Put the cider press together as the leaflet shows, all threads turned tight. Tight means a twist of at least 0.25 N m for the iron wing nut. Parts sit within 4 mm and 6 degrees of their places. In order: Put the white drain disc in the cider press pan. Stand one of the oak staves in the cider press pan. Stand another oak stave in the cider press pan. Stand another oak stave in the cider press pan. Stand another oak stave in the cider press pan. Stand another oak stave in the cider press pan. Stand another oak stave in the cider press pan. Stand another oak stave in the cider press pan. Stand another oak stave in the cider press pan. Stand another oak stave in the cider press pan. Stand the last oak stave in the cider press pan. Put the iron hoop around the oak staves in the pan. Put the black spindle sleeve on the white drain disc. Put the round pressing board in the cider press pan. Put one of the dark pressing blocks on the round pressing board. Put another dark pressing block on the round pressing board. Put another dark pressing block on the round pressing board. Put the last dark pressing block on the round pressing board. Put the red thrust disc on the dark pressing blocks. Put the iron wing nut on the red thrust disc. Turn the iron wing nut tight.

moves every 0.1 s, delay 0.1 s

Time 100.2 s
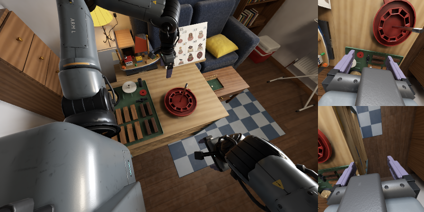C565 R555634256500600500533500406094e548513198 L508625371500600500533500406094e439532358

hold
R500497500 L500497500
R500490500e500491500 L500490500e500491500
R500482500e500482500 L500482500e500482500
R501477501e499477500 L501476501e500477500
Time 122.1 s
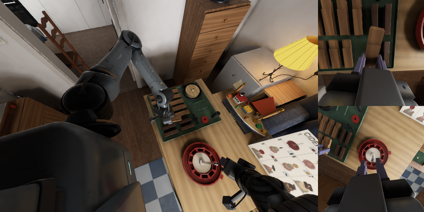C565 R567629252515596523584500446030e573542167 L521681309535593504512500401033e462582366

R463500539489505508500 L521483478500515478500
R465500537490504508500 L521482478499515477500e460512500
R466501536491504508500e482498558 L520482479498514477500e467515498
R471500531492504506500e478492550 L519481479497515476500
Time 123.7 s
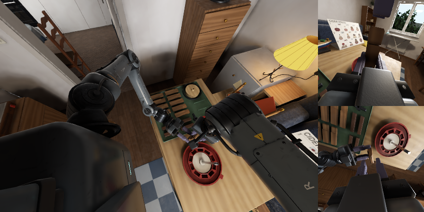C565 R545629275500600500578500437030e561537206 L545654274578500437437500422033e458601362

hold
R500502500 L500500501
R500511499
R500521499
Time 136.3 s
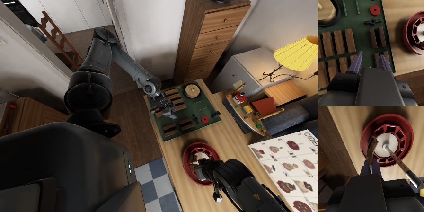C565 R554668240500600500594500533011e573551186 L522672322543590503507500400050e439579367

L462517522497483526500
L462521521495484526500
L468531516495487522500e519506501
L475539511495490516500e518509499
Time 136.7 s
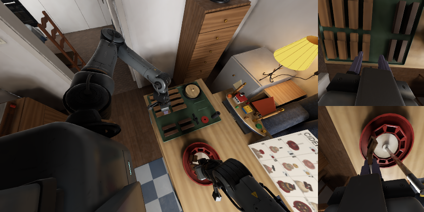C565 R554669240500600500594500533011e574551186 L507682331509600503530500405047e447580367

L486538505497494509500
L494530502499498504500
L499517500
hold
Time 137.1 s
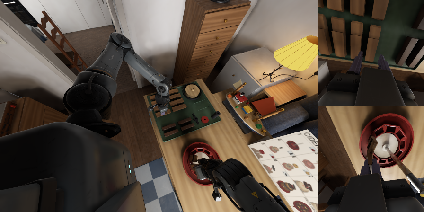C565 R554669240500600500594500533011e574551187 L503695332500600500535500406047e452585367

hold
hold
hold
R499505500 L500511500
R499511500 L500523499500499500500
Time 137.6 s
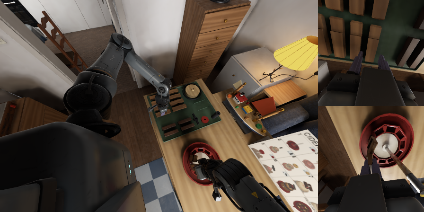C565 R554670240500600500594500533011e574552187 L504696333500600500535500406047e452585366

R499513500e503515500 L499527498
R500513500500499500500e504520497 L500523499
R500510500e503516497 L500513501
R500506500500500500519e502508498 L500504500499500500460
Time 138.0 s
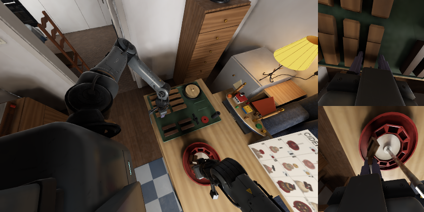C565 R554675240500600500594500534011e575559186 L503706332500600500536500407047e455590366

R500503500e500502501 L500500500499500500460
L500500500500500500460
hold
L500499501500500500460
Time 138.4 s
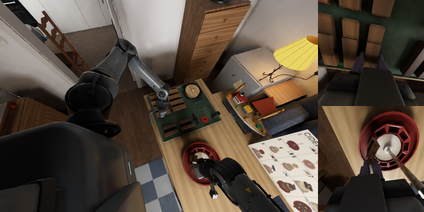C565 R554676240500600500594500534029e575559186 L503706332500600500536500407033e455590366

hold
R499497500 L500498500
R500486500 L501487499
R500472500 L502474499500500499500
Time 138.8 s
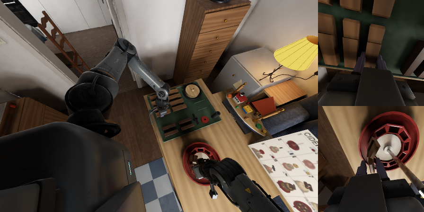C565 R553673240500600500594500534030e575558186 L503704332500600500536500407033e454589366

R500458503500503500500 L506463496502503496500
R498449508500507500500e494466493 L510459491503506492500
R496449517500514500500e491469503 L514467487503507490500
R493455527500522500500e490477513 L516479486503507489500
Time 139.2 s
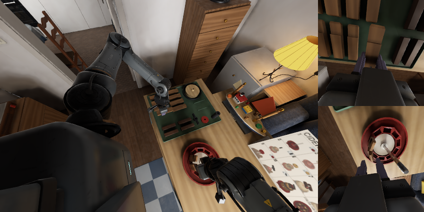C565 R553653244500600501597500523030e573545183 L507688329510599503529500404033e449583367

R492464533500528501500 L514489487503507490500
R492472536500530501500 L513492488502507490500
R491476537499530500500 L517490484502509487500
R491477536499530500500 L522486478502512482500
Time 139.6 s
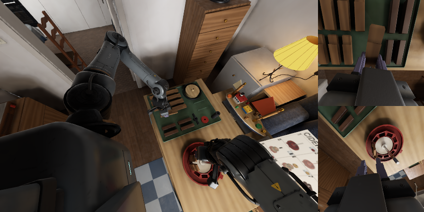C565 R549639259500600500598500479030e568541193 L514683323527596505518500402033e446583367

R492478535500529500500 L525483472501515478500
R492480533500527500500e487495525 L525481470500516476500
R493484526500522500500e488494520 L525480470499516475500
R496488518500515500500 L524480469498516475500
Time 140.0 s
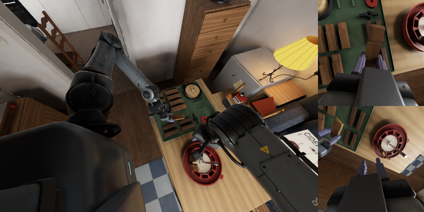C565 R545630272500600500582500443030e563539204 L525675310558581496494499400033e439583366

R498493510501508500500 L522480469497516475500
L521480469495516474500
L520480468493516474500e512513499
L518481468492516476500e515515498
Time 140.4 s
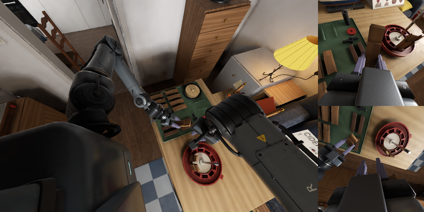C565 R544629275500600500577501437030e562539206 L534668298578558478473499404033e439586365

L518480467491516477500e516518497
L515481466489517477500e519520496
L514481467488516478500
L512483470488515481500
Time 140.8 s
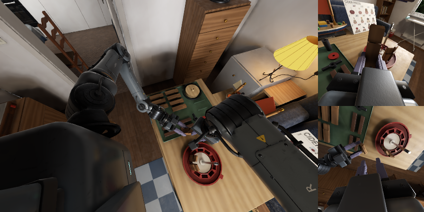C565 R544629275500600500578501437030e562539206 L542659282584520449448500415033e449597364

L509486475490512486500
L506490483493508490500
L502495491496504495500
hold
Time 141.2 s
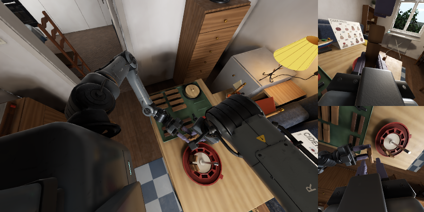C565 R544629275500600500578501437030e562539206 L545654274578500437437500422033e455603361

hold
hold
R500511500
R501522500499500499500
